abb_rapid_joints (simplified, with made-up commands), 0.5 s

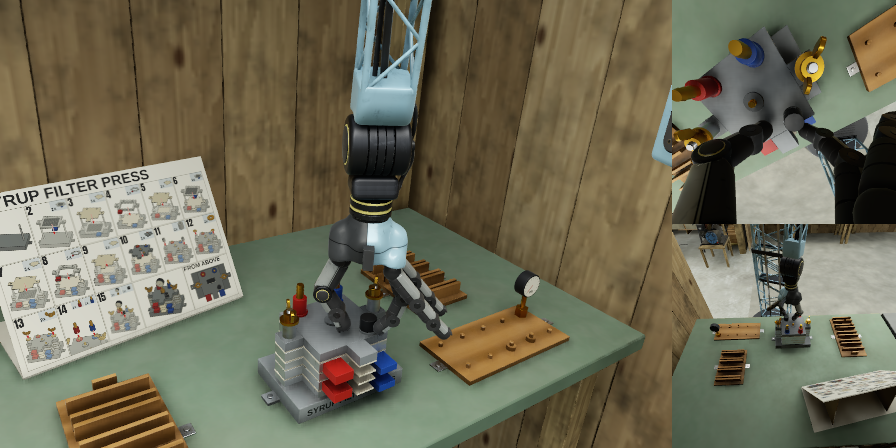R joints -47 65 -10 107 47 12 99, 517 360 992, 0 0 -100, -21 -98 0, 34, tips 0 -28 176, 30 122 159, 0 30 179, -30 122 160. Torso joints 904. Base. Camera -209 553 1481, 90 -18 -40, -17 -98 6
MoveAbsJ [-46.7,65.5,-9.7,106.6,46.6,11.9,98.7], v10, fine, tool0;
g_MoveTo 33.9;
Set_thumb [0.0,-27.5,175.7];
Set_index [30.3,122.5,159.0];
Set_middle [0.0,29.7,178.6];
Set_ring [-30.3,121.6,159.7];
Set_torso [904.4];
Set_base [0.0,0.0,0.0];

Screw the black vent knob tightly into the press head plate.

MoveAbsJ [-42.7,65.0,-7.0,107.2,38.5,10.0,86.8], v40, fine, tool0;
g_MoveTo 30.3;
Set_thumb [0.0,-27.9,175.9];
Set_index [30.3,125.7,155.9];
Set_middle [0.0,25.2,177.7];
Set_ring [-30.3,125.1,156.4];
Set_base [-0.2,0.0,0.1];
